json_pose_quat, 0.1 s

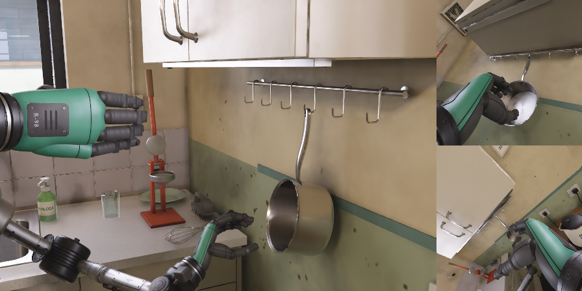R 281 -245 1422, 36 93 -8, 93 -36 -4, 96, tips 15 -12 123, 21 106 124, 4 106 125, -13 107 122, -28 104 102. L 627 -20 1106, 99 -17 0, -10 -62 -78, 43, tips 15 -18 125, 21 -76 125, 4 -76 125, -12 -76 122, -27 -78 109. Camera 211 -820 1473, 39 90 -18, 92 -40 -1
{"right": {"position": [0.281, -0.245, 1.422], "rotation": [0.395, -0.615, -0.404, -0.550], "gripper": 0.096, "thumb": [0.015, -0.012, 0.123], "index": [0.021, 0.106, 0.124], "middle": [0.004, 0.106, 0.125], "ring": [-0.013, 0.107, 0.122], "little": [-0.028, 0.104, 0.102]}, "left": {"position": [0.627, -0.020, 1.106], "rotation": [0.252, -0.608, 0.359, -0.662], "gripper": 0.043, "thumb": [0.015, -0.018, 0.125], "index": [0.021, -0.076, 0.125], "middle": [0.004, -0.076, 0.125], "ring": [-0.012, -0.076, 0.122], "little": [-0.027, -0.078, 0.109]}}

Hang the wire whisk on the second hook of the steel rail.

{"left": {"position": [0.619, -0.017, 1.110], "rotation": [0.253, -0.607, 0.358, -0.663], "middle": [0.004, -0.075, 0.125], "little": [-0.027, -0.079, 0.109]}}
